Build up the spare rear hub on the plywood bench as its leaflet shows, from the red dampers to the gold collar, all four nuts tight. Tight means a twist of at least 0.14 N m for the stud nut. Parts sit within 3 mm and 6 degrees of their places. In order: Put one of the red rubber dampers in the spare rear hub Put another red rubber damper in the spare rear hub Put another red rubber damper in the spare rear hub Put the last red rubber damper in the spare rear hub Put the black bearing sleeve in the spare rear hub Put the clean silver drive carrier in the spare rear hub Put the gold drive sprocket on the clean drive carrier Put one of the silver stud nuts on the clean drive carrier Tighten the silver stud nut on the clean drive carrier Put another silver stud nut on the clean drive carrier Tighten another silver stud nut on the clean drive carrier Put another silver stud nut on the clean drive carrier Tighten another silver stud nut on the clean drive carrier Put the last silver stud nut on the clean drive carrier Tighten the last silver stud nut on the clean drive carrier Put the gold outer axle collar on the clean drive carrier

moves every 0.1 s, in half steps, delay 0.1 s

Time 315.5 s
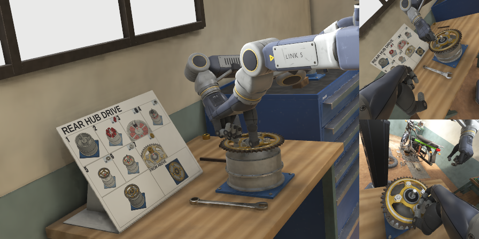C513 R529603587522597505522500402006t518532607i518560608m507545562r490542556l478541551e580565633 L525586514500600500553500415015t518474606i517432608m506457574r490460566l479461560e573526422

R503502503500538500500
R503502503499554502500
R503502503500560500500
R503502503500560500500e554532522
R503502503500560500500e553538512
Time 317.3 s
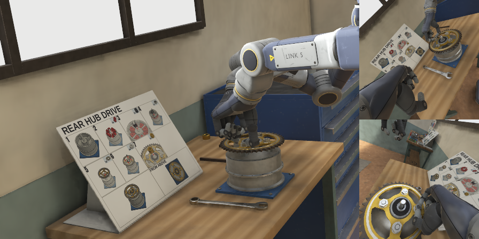C513 R529603588513597482421500439006t518532607i518560608m507545562r490542556l478541551e608586637 L525586514500600500553500415015t518474606i517432608m506457574r490460566l479461560e573526422

Rt500495502i499504500
Rt499495500i499505500m500499503r500499502l500499501
Rt500498500m500499506r501497503l501497503
Rt500500499m500500507r500499506l501498505
Rm500500506r500500504l500499503
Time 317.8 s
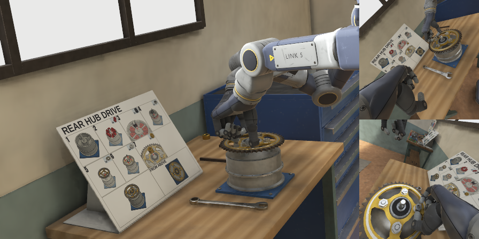C513 R529603588514597482421500439014t518526607i517566608m507544567r490540559l479539553e608586637 L525586514500600500553500415015t518474606i517432608m506457574r490460566l479461560e573526422

Rm499500505r500500503l500500502
R509498492504496501500t499501500m499499504r500500502l500500502
R523498476507488504500r500500502
R530498479508482507500m500500502r500500502
R528498499508482509500r500500502l501500502
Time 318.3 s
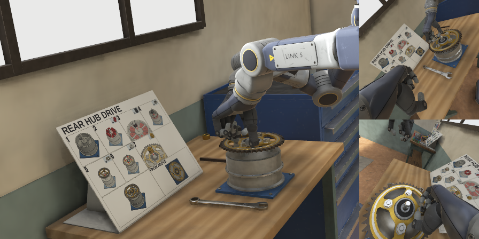C513 R532603585512598486424500435013t517527607i517567608m506543573r490540564l478539557e608586637 L525586514500600500553500415015t518474606i517432608m506457574r490460566l479461560e573526422

R504498525508482509500r500500502
R467498548508482509500
R449498538508482509500l500500501
R454498504508482509500
R490500467508482509500
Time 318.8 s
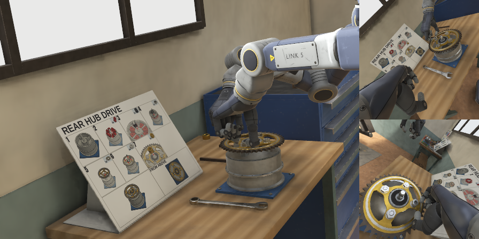C513 R526603591506600495437499422013t517528607i517568608m506544574r490540566l479539559e605583640 L525586514500600500553500415015t518474606i517432608m506457574r490460566l479461560e573526422

R540498452507482511500e510508497
R560498466506486508500
R551498500
R510498533t501500499
R462500548500500500500
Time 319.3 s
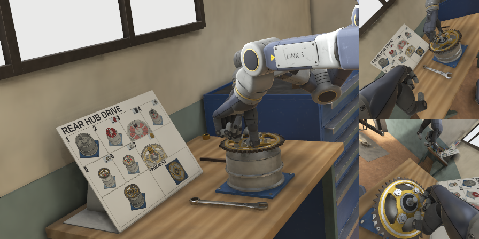C513 R534602586500600500446500416013t517527607i517567608m506544574r490540566l479539559e607584639 L525585514500600500553500415015t518474606i517432608m506457574r490460566l479461560e573526422

R443502531
R453500501
R495498466i500498499
R543498453e516514495
R561498470
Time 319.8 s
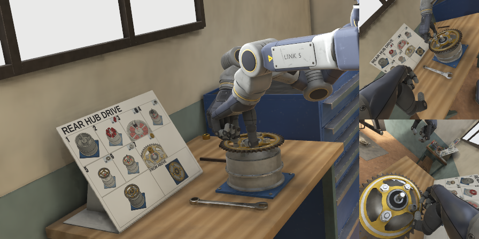C513 R526603587500600500446500416014t516527606i517567608m506544574r490540566l479539559e602581639 L524586514500600500553500415015t518474606i517432608m506457574r490460566l479461560e573526422

R552498503t503501500
R509500535
R461502546
R444500529
R450500504
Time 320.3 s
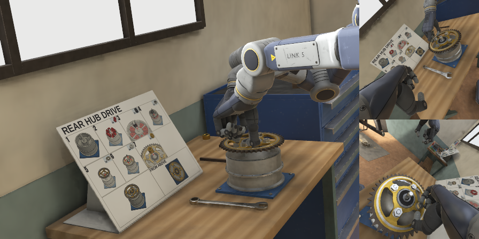C513 R528603590500600500447500415014t518527607i517569608m506544574r490540566l479539559e606583640 L525585513500600500553500415015t518474606i517432608m506457574r490460566l479461560e573526422

R494500468
R543498453
R563496471e534522499
R552498503e536514506
R509500535e516498510
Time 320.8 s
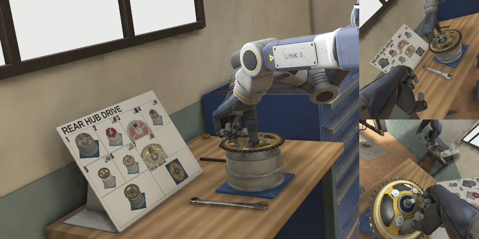C513 R533603585500600500446500416014t517527607i517567608m506544574r490540566l479539559e606584639 L525585514500600500553500415015t518474606i517432608m506457574r490460566l479461560e573526422

R461500546e482480511
R442500529e462474506
R451500502
R494500468
R543498455
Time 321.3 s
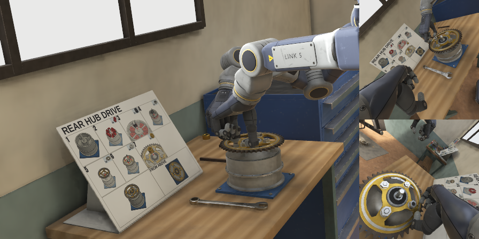C513 R524603589500600500447500416013t518527607i517567608m506544574r490540566l479539559e602580640 L524586514500600500553500415015t518474606i517432608m506457574r490460566l479461560e573526422

R563496471
R552498501
R509500535
R460502548
R444500529e463470511
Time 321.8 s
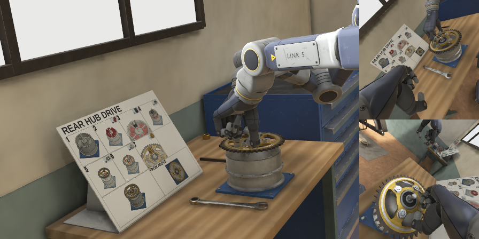C513 R532603588500600500447500415014t518527607i517567608m506544574r490540566l479539559e608584640 L525585514500600500553500415015t518474606i517432608m506457574r490460566l479461560e573526422

R451500502
R494500468
R543498455
R563496471
R552498501
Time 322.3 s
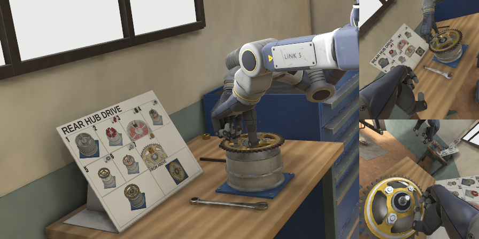C513 R530603585500600500446500416015t516526607i517567608m506544574r490540566l479539559e603582639 L525586514500600500553500415015t518474606i517432608m506457574r490460566l479461560e573526422

R509500535
R460502548
R444500529e463470511
R450500504e461476504
R494500468e483498494
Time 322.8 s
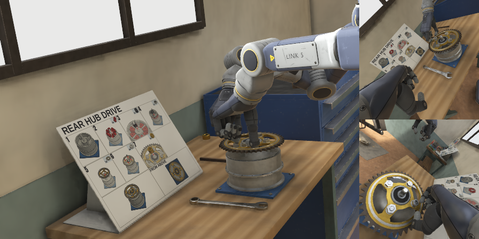C513 R525603591500600500447500415014t518527607i517567608m506544574r490540566l479539559e604581641 L525586514500600500553500415015t518474606i517432608m506457574r490460566l479461560e573526422

R543498455e516518491
R563496471e535524495
R552498503
R510500533
R460500548
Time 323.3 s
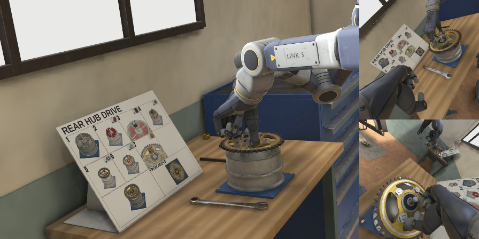C513 R534603586499600500446500416013t518527607i517567608m506544574r490540566l479539559e608584640 L525585514500600500553500415015t518474606i517432608m506457574r490460566l479461560e573526422

R454500529
R480500502
R511500474
hold
hold
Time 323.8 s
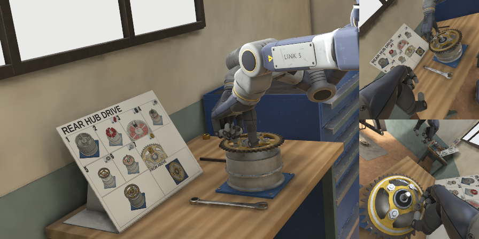C513 R529603588500600500447500415013t518527607i517567608m506544574r490540566l479539559e605582640 L525586514500600500553500415015t518474606i517432608m506457574r490460566l479461560e573526422

hold
hold
hold
hold
R502500501
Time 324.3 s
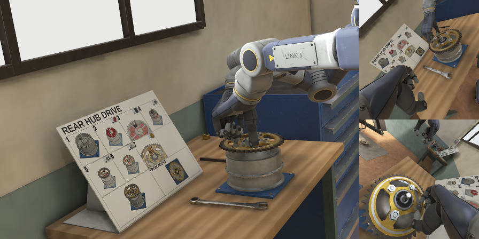C513 R529603588500600500446500416013t518527607i517567608m506544574r490540566l479539559e605582640 L525586514500600500553500415015t518474606i517432608m506457574r490460566l479461560e573526422

hold
hold
hold
R518498489
R532498481
R530498493
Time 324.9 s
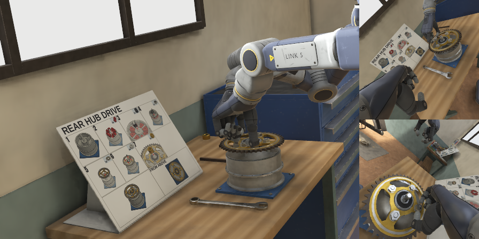C513 R530603587500600500446500416013t518527607i517567608m506544574r490540566l479539559e605583640 L525586514500600500553500415015t518474606i517432608m506457574r490460566l479461560e573526422

R516498514
R478500533e492484512
R445500538e466470514
R444500517i500499500e461474504
R470500481e470488494
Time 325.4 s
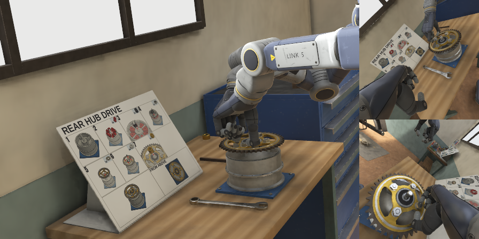C513 R528603591500600500447500415014t518527607i517568608m506544574r490540566l479539559e605581641 L525585514500600500553500415015t518474606i517432608m506457574r490460566l479461560e573526422

R518498460
R559498457
R560498485
R537498517
R485500544
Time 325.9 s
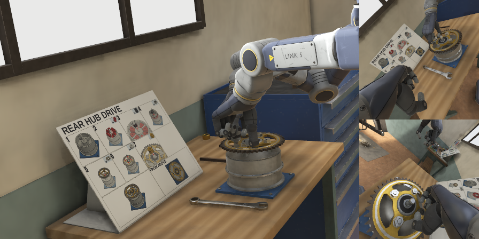C513 R532603584500600500447500415014t517527607i517567608m506544574r490540566l479539559e606584639 L525585514500600500553500415015t518474606i517432608m506457574r490460566l479461560e573526422

R447500545
R444500517
R471500480i500498499
R519498458e499506496
R557498456e528518497
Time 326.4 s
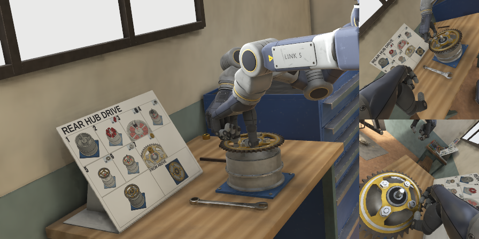C513 R524604589500600500447500416014t518527607i517567608m506544574r490540566l479539559e601580640 L524586514500600500553500415015t518474606i517432608m506457574r490460566l479461560e573526422

R560498486
R536498519
R486500542
R447502543
R444502517
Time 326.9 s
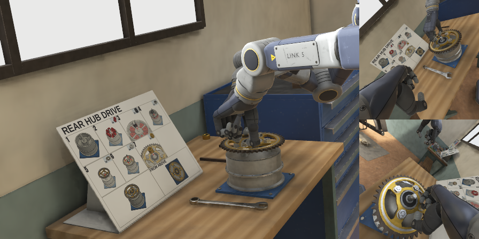C513 R532603588500600500447500415014t518527607i518568608m506544574r490540566l479539559e607583640 L525585514500600500553500415015t518474606i517432608m506457574r490460566l479461560e573526422

R471500480
R519498458
R558496459e527520496
R560498486
R536500519
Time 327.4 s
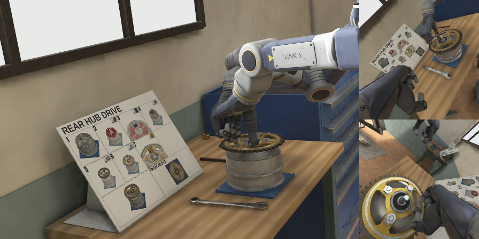C513 R529603585500600500446500416015t515525607i517567608m506544574r490540566l479539559e604582639 L525586514500600500553500415015t518474606i517432608m506457574r490460566l479461560e573526422

R486500542
R447500543
R444500517
R468500481
R519500458
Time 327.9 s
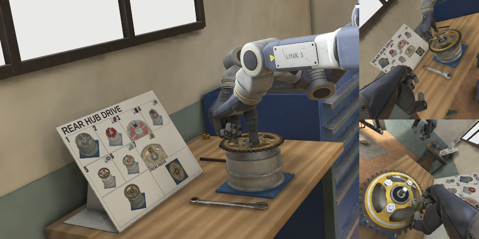C513 R525604591500600500447500415014t518527607i517567608m506544574r490540566l479539559e603580640 L525586514500600500553500415015t518474606i517432608m506457574r490460566l479461560e573526422

R559498457e528520497
R560498486
R536498519
R486500542
R445500543
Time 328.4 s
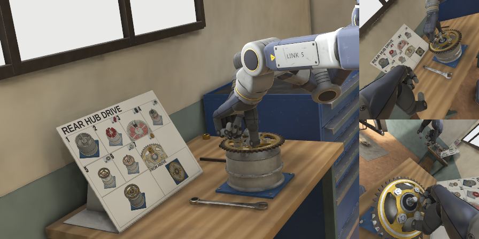C513 R534603586499600500446500416014t518527607i517567608m506544574r490540566l479539559e608584640 L525585514500600500553500415015t518474606i517432608m506457574r490460566l479461560e573526422

R444500517
R470500481
R521500458
R559498457e529520495
R560498486
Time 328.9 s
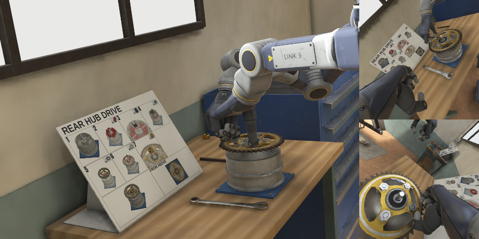C513 R526604587500600500446500416014t516526607i517567608m506544574r490540566l479539559e602581640 L524586514500600500553500415015t518474606i517432608m506457574r490460566l479461560e573526422

R534498518
R486500542
R447502543
R444500517
R470500481
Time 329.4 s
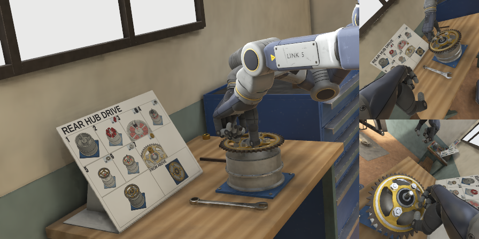C513 R528604591500600500447500415014t518527607i517568608m506544574r490540566l479539559e605581641 L525585514500600500553500415015t518474606i517432608m506457574r490460566l479461560e573526422

R519498458
R559498457e527520496
R560498486
R534498518
R486500542
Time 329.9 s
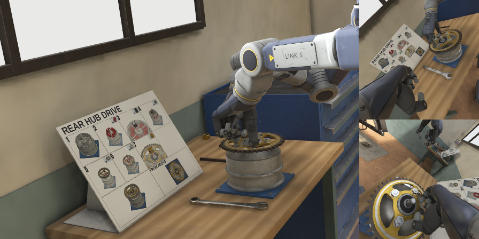C513 R532604585500600500447500416014t517526607i517567608m506544574r490540566l479539559e607583640 L525585514500600500553500415015t518474606i517432608m506457574r490460566l479461560e573526422

R447502543
R444500517
R470500481
R521498458
R555498457e525518496
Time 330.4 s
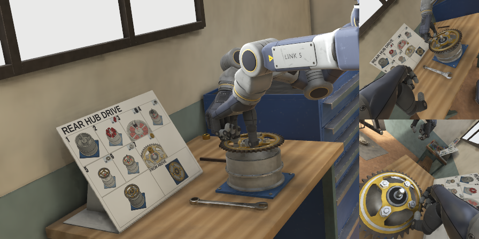C513 R524604589500600500447500416014t518527607i517567608m506544574r490540566l479539559e602580640 L524586514500600500553500415015t518474606i517432608m506457574r490460566l479461560e573526422

R536498487
R501498515
R488500523
hold
hold
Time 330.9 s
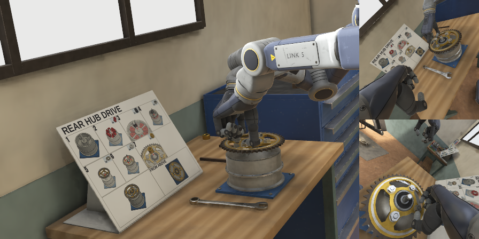C513 R529604587500600500446500416014t518527607i517567608m506544574r490540566l479539559e605582640 L525585514500600500553500415015t518474606i517432608m506457574r490460566l479461560e573526422

hold
hold
hold
hold
R503500499
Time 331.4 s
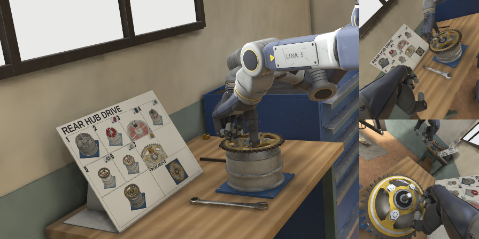C513 R529604587500600500446500416014t518527607i517567608m506544574r490540566l479539559e605582640 L525586514500600500553500415015t518474606i517432608m506457574r490460566l479461560e573526422

hold
hold
hold
R520498490
R533496484
R531496496
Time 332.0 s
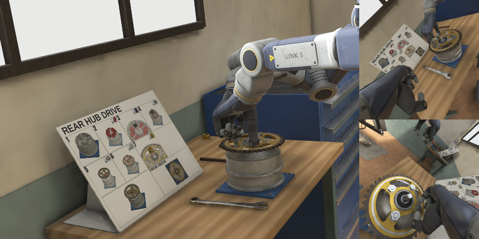C513 R530604586500600500446500416014t518527607i517567608m506544574r490540566l479539559e606582640 L525586514500600500553500415015t518474606i517432608m506457574r490460566l479461560e573526422

R516498516
R478500533
R447500539
R444500515
R470500481
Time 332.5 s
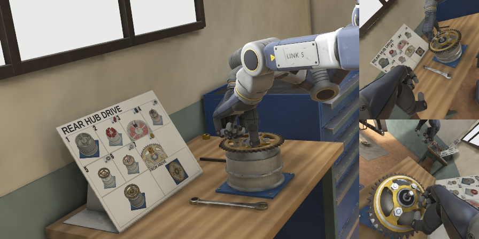C513 R528603590500600500447500415014t518527607i517568608m506544574r490540566l479539559e605582641 L525585514500600500553500415015t518474606i517432608m506457574r490460566l479461560e573526422

R519500458e499504496
R557498456
R560498486
R536498519t502502499
R486500542
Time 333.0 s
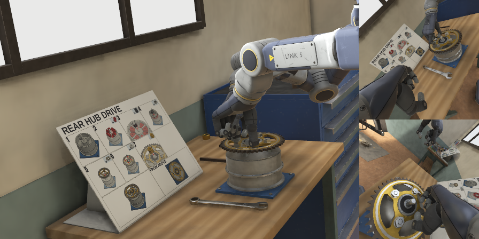C513 R533604584500600500446500416014t517527607i517567608m506544574r490540566l479539559e607583640 L525585514500600500553500415015t518474606i517432608m506457574r490460566l479461560e573526422

R445500543
R444500517
R471500480
R521498458
R559498457e528520497
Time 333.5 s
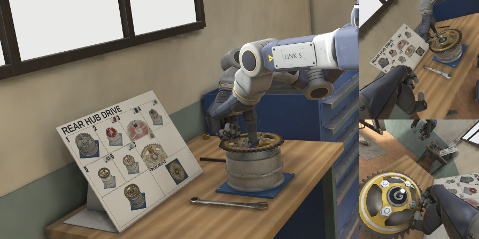C513 R524604589500600500446500416013t518527606i517567608m506544574r490540566l479539559e602580640 L524586514500600500553500415015t518474606i517432608m506457574r490460566l479461560e573526422

R562498485
R545500511t507501500
R488500540t502501500
R445500543
R442500516
